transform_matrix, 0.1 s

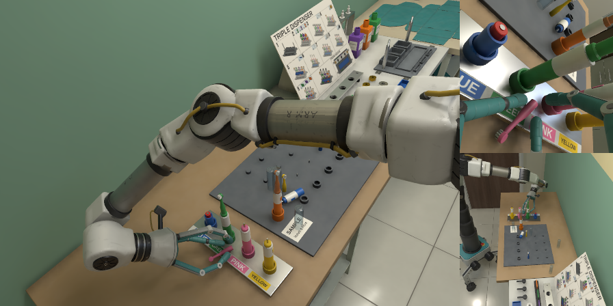R 380 -402 886, -76 -31 -57, -59 70 41, 26, tips 0 -19 199, 17 10 200, -16 9 200. Base. Camera 283 50 1610, 8 -74 -67, -99 0 -11
matrix: -0.274 -0.588 -0.761 0.380 -0.646 0.699 -0.307 -0.402 0.712 0.408 -0.572 0.886; gripper: 0.026; thumb: 0.000 -0.019 0.199; index: 0.017 0.010 0.200; middle: -0.016 0.009 0.200
base: 0.000 0.000 0.000

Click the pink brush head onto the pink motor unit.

matrix: -0.279 -0.593 -0.755 0.380 -0.649 0.696 -0.306 -0.402 0.707 0.405 -0.579 0.875; thumb: 0.000 -0.020 0.199; middle: -0.017 0.009 0.200
